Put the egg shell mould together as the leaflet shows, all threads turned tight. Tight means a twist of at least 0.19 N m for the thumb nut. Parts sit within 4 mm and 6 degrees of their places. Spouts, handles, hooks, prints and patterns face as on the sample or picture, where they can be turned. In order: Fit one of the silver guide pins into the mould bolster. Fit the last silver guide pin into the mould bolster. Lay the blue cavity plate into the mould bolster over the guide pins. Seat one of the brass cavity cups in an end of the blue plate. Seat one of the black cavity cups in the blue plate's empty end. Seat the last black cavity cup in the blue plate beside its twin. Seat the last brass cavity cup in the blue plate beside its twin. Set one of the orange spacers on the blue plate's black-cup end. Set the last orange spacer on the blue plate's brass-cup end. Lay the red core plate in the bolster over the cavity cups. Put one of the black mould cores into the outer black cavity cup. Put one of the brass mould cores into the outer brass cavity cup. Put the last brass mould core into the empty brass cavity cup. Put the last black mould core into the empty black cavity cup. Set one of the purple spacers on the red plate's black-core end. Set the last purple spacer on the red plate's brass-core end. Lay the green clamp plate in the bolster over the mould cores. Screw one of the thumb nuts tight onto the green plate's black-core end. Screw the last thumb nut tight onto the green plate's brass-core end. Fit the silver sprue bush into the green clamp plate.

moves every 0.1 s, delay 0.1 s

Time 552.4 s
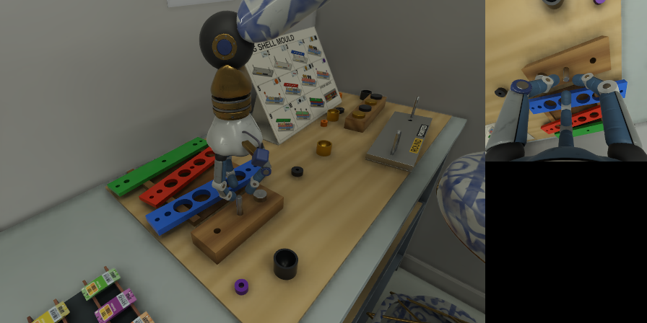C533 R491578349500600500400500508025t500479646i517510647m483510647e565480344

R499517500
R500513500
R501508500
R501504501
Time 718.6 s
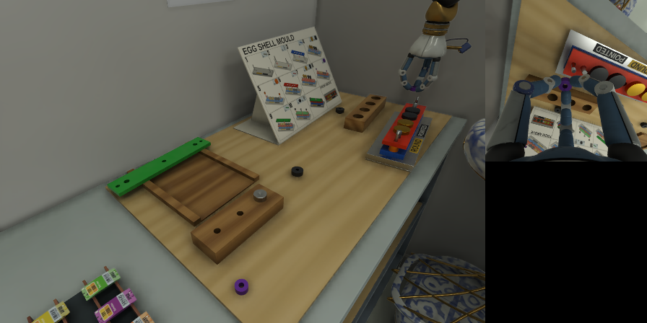C533 R630570455497600503429500430018t500482646i513508646m485509646e654452399

R505498492
R501499498
hold
hold
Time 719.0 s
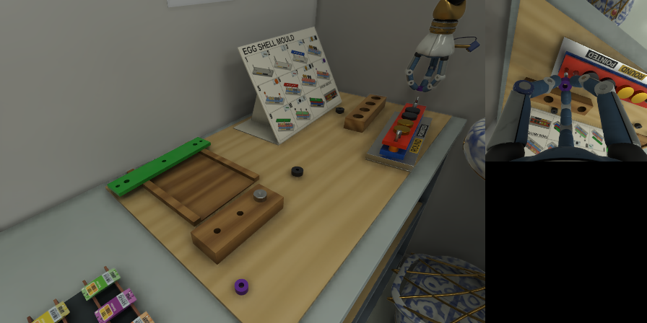C533 R631570453498600503429500430018t500482646i513508646m485509646e655451397

hold
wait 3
R501504499
R501508499499500500500
R501510499
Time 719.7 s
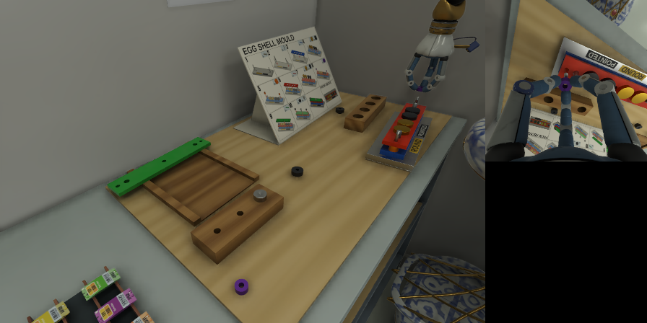C533 R631571453498600503429500430018t500482646i513508646m485509646e655451398

R500511500
R500510500
R500507500
R500504500
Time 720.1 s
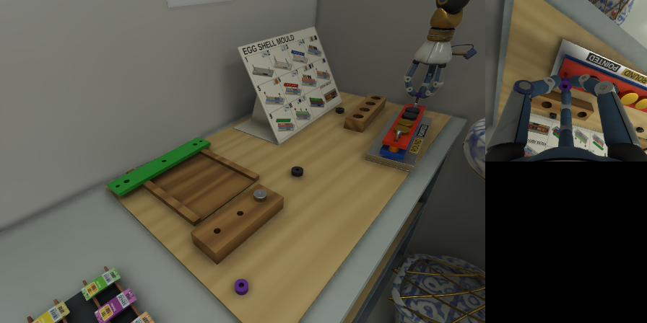C533 R631576453498600501429500430018t500482646i513508646m485509646e652453401

hold
hold
hold
R500502500
R500506500
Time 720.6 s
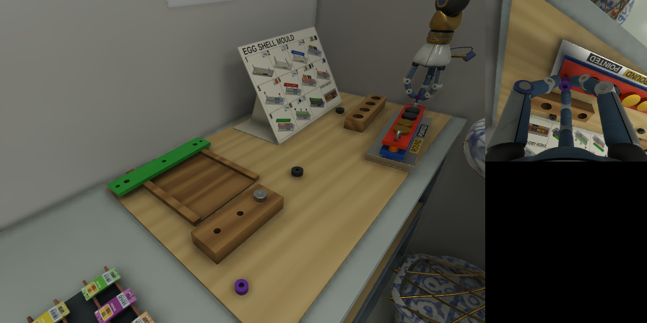C533 R631576453498600502429500430018t500482646i513508646m485509646e652453401

R501510500
R501513500
R500511500
R500507500
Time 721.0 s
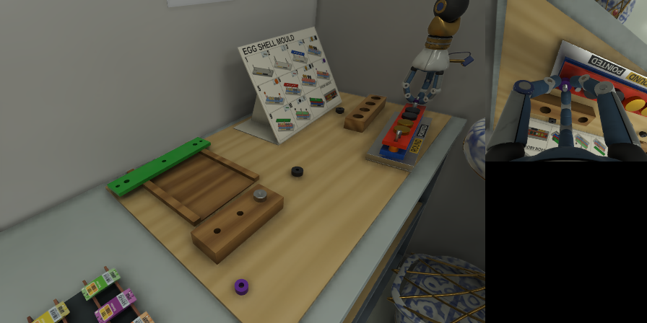C533 R631581453498600501429500430018t500482646i513508646m484509646e649455405

hold
hold
Ri495495497m507495496
hold
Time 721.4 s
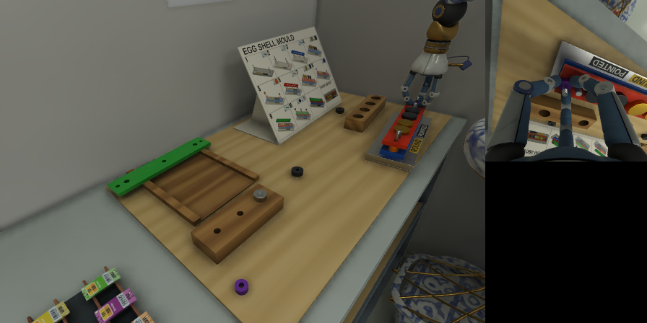C533 R631583453498600502429500430018t500482646i513508646m484509646e649455405

hold
Rt500503499i497498499m504497499
Rt500501500i500501500m500500501
Rt500499500m499501500
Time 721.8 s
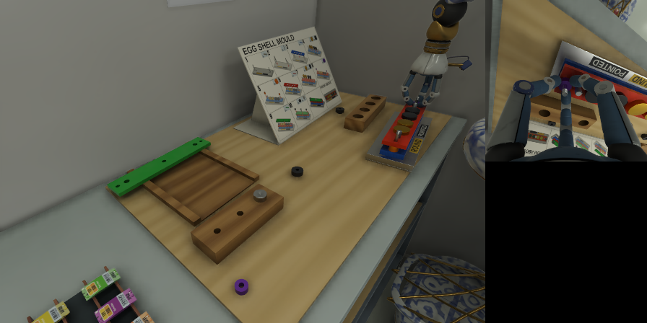C533 R631582453498600502429500430018t500482646i514507646m484509646e649455405

Rt500498500i501501500m499501500
Rt500498499i502501499m498501499
Rt500498500
Rt500499500
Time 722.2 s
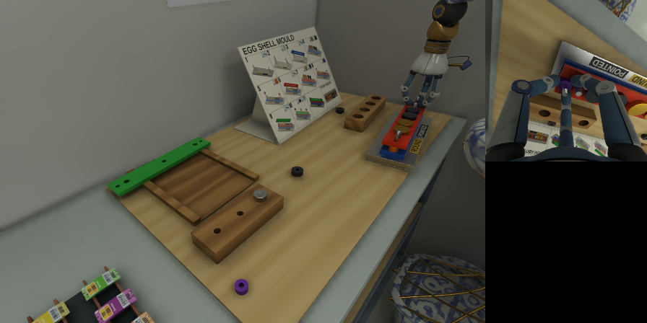C533 R631582453498600502429500430024t500479646i516509646m482510646e649455405

Ri503502500
R500497500i503502501
R500493500
R500486500t500499501
R500477500
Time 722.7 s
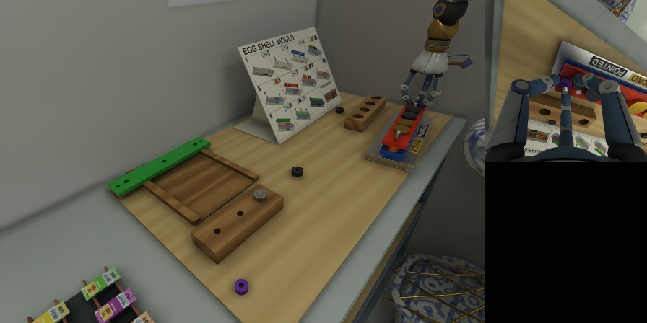C533 R632580453498600502429500430026t500479646i518511646m482511646e651454403

R500476500499500499500t500499500
R500482500
R500490500499500499500
hold
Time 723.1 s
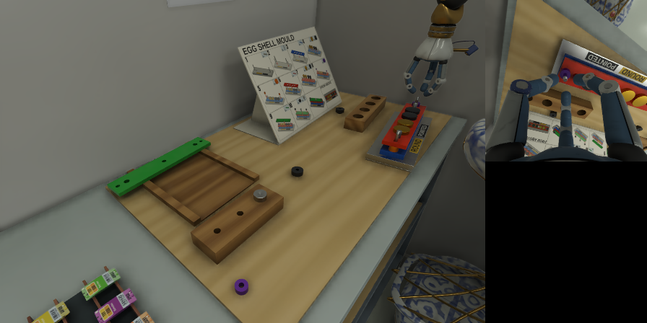C533 R632571453499600501429500430027t500478646i519511647m482511646e655452399

hold
hold
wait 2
R499500500
hold
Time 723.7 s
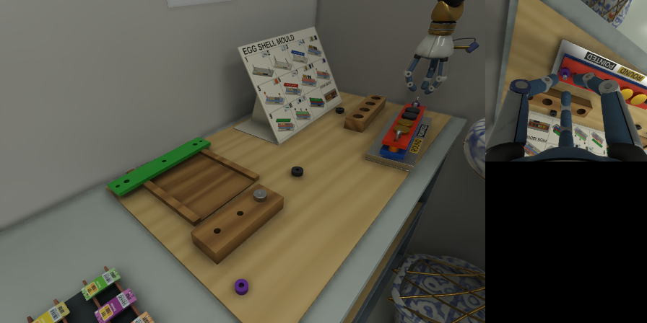C533 R632571452499600500429500430027t500478646i519511647m482511646e654452399

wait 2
B500501500
B500504500
R500500500 B500509500
B500515500
